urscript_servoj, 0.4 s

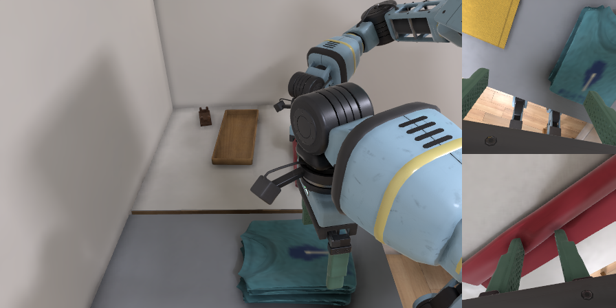R joints 52 76 -57 113 -110 74 -109, 364 -419 27, 0 0 -100, -57 -82 0, 37. L joints 108 26 -84 96 -90 95 -109, 483 92 229, 0 0 -100, 0 -100 0, 110. Torso joints 468. Base. Camera 621 465 656, -5 -83 -56, -99 11 -8
servoj([0.9009, 1.3309, -0.9948, 1.9742, -1.9223, 1.2904, -1.9063]) # right
rq_move(170) # right
servoj([1.8843, 0.4510, -1.4713, 1.6818, -1.5681, 1.6661, -1.9107]) # left
rq_move(0) # left
set_torso([0.468])
set_base([0.000, 0.000, 0.0000])

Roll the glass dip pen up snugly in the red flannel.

servoj([0.8710, 1.4194, -0.9894, 2.0933, -1.9038, 1.2714, -1.8526]) # right
rq_move(173) # right
servoj([1.8853, 0.4513, -1.4711, 1.6823, -1.5681, 1.6667, -1.9104]) # left
